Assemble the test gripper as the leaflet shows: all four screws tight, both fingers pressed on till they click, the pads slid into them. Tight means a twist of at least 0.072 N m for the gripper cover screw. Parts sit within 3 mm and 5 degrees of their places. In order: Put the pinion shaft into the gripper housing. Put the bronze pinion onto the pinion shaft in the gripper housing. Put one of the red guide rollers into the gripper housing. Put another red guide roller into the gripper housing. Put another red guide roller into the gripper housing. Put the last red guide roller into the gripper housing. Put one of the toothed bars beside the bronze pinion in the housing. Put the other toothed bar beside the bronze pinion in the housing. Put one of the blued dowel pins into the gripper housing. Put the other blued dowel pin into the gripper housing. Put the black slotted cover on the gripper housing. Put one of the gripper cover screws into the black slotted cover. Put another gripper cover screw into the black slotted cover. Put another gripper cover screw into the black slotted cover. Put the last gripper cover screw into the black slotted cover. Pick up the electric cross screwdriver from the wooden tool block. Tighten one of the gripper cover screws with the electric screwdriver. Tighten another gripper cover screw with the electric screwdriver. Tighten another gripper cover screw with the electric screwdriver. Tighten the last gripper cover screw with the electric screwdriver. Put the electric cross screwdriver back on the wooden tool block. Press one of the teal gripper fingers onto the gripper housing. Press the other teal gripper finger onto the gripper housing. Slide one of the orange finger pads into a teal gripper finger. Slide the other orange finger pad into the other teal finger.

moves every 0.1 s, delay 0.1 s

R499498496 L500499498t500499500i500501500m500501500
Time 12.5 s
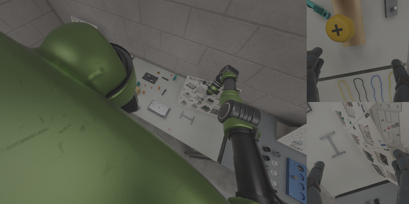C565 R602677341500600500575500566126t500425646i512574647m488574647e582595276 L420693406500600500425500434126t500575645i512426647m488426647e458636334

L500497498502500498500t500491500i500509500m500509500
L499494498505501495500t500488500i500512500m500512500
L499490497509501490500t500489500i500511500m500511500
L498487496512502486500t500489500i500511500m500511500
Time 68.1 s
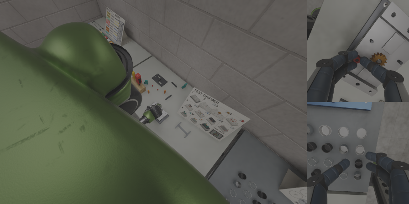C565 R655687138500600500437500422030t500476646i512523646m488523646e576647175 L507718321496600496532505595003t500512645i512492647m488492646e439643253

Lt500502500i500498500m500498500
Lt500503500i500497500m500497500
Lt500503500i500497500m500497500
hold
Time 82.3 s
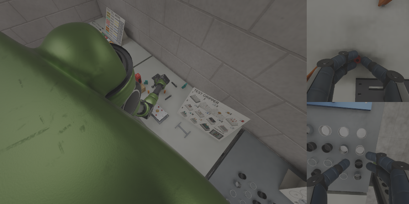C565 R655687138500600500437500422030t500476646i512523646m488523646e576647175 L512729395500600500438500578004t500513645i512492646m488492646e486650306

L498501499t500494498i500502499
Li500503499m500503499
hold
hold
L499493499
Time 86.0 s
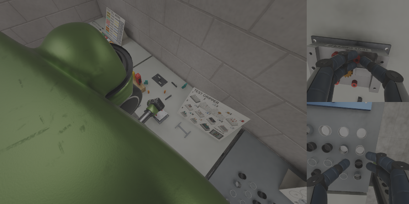C565 R655687138500600500437500422030t500476646i512523646m488523646e576647175 L499718329505600495434507574003t500512645i512491646m488492646e450648256

hold
Lt500498500i500503499m500503499
Lt500499500i500501500m500501500
Lt500501500i500499500m500499500
Lt500502500i500498500m500498500
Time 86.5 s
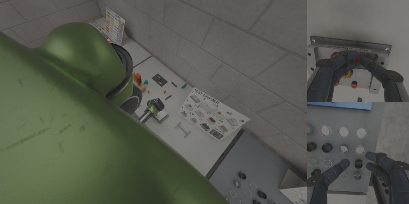C565 R655687138500600500437500422030t500476646i512523646m488523646e576647175 L499718329505600495434507574004t500512645i512491647m488491647e450649257

Lt500504500i500497500m500497500
hold
hold
Lt500503501
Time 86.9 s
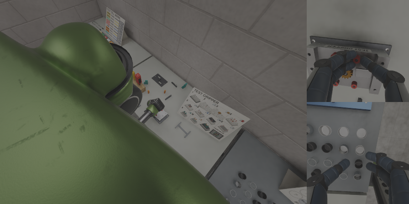C565 R655687138500600500437500422030t500476646i512523646m488523646e576647175 L499719329505600495434507574008t500513644i512488647m488488647e450648257

Lt500504501
hold
Lt500504501
Lt500504501
hold
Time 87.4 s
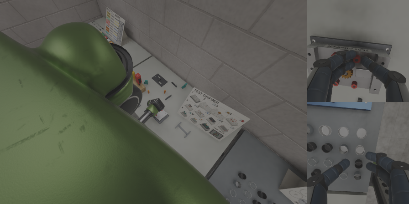C565 R655687138500600500437500422030t500476646i512523646m488523646e576647175 L499719329505600495434507574010t500515644i512488647m488488647e450649257

hold
L499493501t500508502i500495500m500495500
L501486503500502500500t500509502
L508482510500507500500t500504501i500495500m500495500
L516485517499513500500t500499500
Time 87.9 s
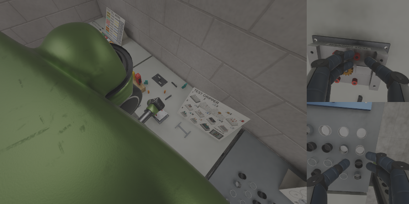C565 R655687138500600500437500422030t500476646i512523646m488523646e576647175 L500715330505600495436507576022t500523646i512484647m488483647e451649257

L524490524499517500500t500497500
L529494529500520501500t500497500
L531497531500522501500
L532499532500522501500
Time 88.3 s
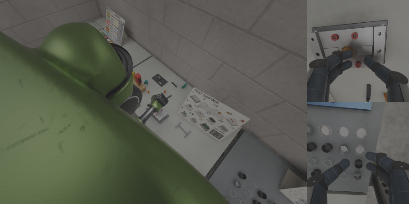C565 R655687138500600500437500422030t500476646i512523646m488523646e576647175 L510712339502600493455507589020t500519646i512482647m488482647e458652265

L532500532500522500500
L532501532500522500500
L531502531500522500500
L531502531501522500500
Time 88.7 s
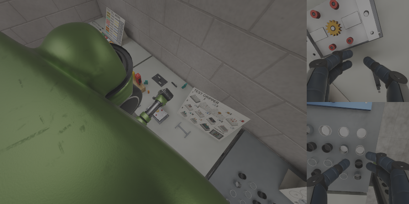C565 R655687138500600500437500422030t500476646i512523646m488523646e576647175 L520712349499600492478508597020t500519646i512482647m488482647e465654272

L531503531501522500500
L532503531501522500500
L531504532501522500500
L531505531501522500500
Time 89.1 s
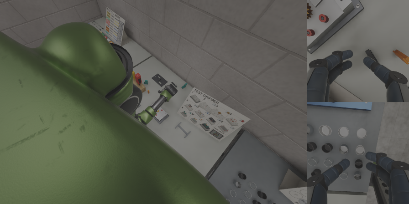C565 R655687138500600500437500422030t500476646i512523646m488523646e576647175 L534714362496600493508507599020t500519646i512482647m488482647e476655284

L530507531501522500500
L529509529500521500500
L524511524500518500500
L517513517501513499500
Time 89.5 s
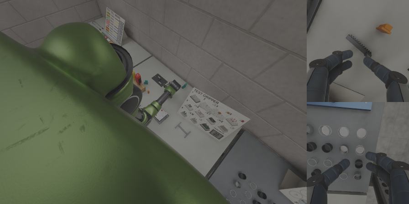C565 R655687138500600500437500422030t500476646i512523646m488523646e576647175 L544717372494600494533507594020t500519646i512482647m488482647e484653294

L508509509501508499500
L502505504
L500500501
hold
